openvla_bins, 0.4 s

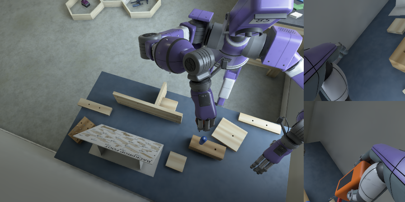R 189 58 699, 12 43 89, 14 88 -45, 35, tips 10 25 123, 20 74 125, 4 77 125, -13 76 122. L 515 252 913, 8 41 91, 73 -65 23, 96, tips 15 36 106, 21 -130 107, 4 -131 108, -13 -131 105. Base. Camera 1194, -8 -41 -91

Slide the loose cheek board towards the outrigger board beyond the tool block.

128 128 128 128 128 128 53 128 128 128 128 128 128 128 128 128 128 128 128 128 128 128 128 128 128 255 128 128 128 128 128 128 128 128 128 128 128 128 127 137 128
